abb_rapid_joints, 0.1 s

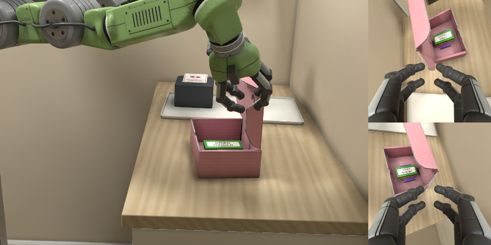R joints 30 19 66 24 81 -125 34, 628 -345 195, 36 48 -80, 93 -25 26, 19, tips 18 -18 145, 18 17 145, -18 16 145, -18 -17 145. L joints -12 13 61 43 65 -115 41, 632 -30 197, 24 -51 -83, -91 17 -37, 21, tips 19 20 145, 18 -17 145, -18 -18 145, -18 18 145. Torso joints 713. Base. Camera 476 -1289 481, 2 94 -34, 100 -2 3
T_ROB_R: MoveAbsJ [30.3,18.7,65.8,23.6,80.9,-125.0,33.6], vmax, fine, tool0;
T_ROB_R: g_MoveTo 19.3;
T_ROB_R: Set_thumb [18.4,-18.0,145.5];
T_ROB_R: Set_index [18.4,17.2,144.8];
T_ROB_R: Set_middle [-18.4,16.3,145.1];
T_ROB_R: Set_ring [-18.4,-17.1,144.8];
T_ROB_L: MoveAbsJ [-11.5,12.9,60.6,43.3,65.0,-115.2,41.3], vmax, fine, tool0;
T_ROB_L: g_MoveTo 20.8;
T_ROB_L: Set_thumb [18.5,19.5,145.3];
T_ROB_L: Set_index [18.4,-17.3,144.8];
T_ROB_L: Set_middle [-18.4,-18.2,145.0];
T_ROB_L: Set_ring [-18.4,18.0,145.1];
Set_torso [713.2];
Set_base [0.0,0.0,0.0];

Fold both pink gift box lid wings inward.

T_ROB_R: MoveAbsJ [31.5,11.8,70.5,25.3,80.5,-121.5,48.9], vmax, fine, tool0;
T_ROB_R: g_MoveTo 25.8;
T_ROB_R: Set_thumb [18.4,-20.8,146.9];
T_ROB_R: Set_index [18.4,21.0,146.7];
T_ROB_R: Set_middle [-18.4,21.2,147.0];
T_ROB_R: Set_ring [-18.4,-20.9,146.7];
T_ROB_L: MoveAbsJ [-10.7,8.0,64.0,43.6,64.2,-110.7,56.1], vmax, fine, tool0;
T_ROB_L: g_MoveTo 18.7;
T_ROB_L: Set_thumb [18.5,18.9,145.5];
T_ROB_L: Set_index [18.4,-17.4,145.0];
T_ROB_L: Set_middle [-18.4,-18.3,145.2];
T_ROB_L: Set_ring [-18.4,18.0,145.3];
Set_base [0.1,-0.1,0.0];
